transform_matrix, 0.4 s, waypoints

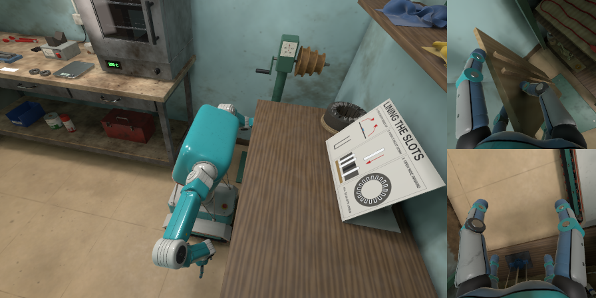R 103 -470 358, -25 1 -97, 86 45 -22, 126, tips 0 -73 123, 72 0 123, 0 72 123, -72 0 123. L 597 419 565, 64 0 -77, 0 -100 -1, 3, tips 0 5 122, 75 0 122, 0 -12 122, -85 0 118. Base. Camera 272 -837 1605, -11 70 -71, 98 19 3
right matrix: -0.435 0.864 -0.252 0.103 0.891 0.453 0.014 -0.470 0.126 -0.219 -0.968 0.358; gripper: 0.126; thumb: 0.000 -0.073 0.123; index: 0.072 0.000 0.123; middle: 0.000 0.072 0.123; ring: -0.072 0.000 0.123
left matrix: 0.766 -0.005 0.642 0.597 -0.007 -1.000 0.002 0.419 0.642 -0.006 -0.766 0.565; gripper: 0.003; thumb: 0.000 0.005 0.122; index: 0.075 0.000 0.122; middle: 0.000 -0.012 0.122; ring: -0.085 0.000 0.118
base: 0.000 0.000 0.000

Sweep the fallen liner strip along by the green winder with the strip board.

right matrix: -0.435 0.865 -0.250 0.103 0.891 0.453 0.015 -0.470 0.126 -0.217 -0.968 0.358
left matrix: 0.726 0.047 0.686 0.636 0.028 -0.999 0.038 0.425 0.687 -0.009 -0.727 0.560; gripper: 0.000; thumb: 0.000 -0.019 0.104; middle: 0.000 0.022 0.093; ring: -0.084 0.000 0.118
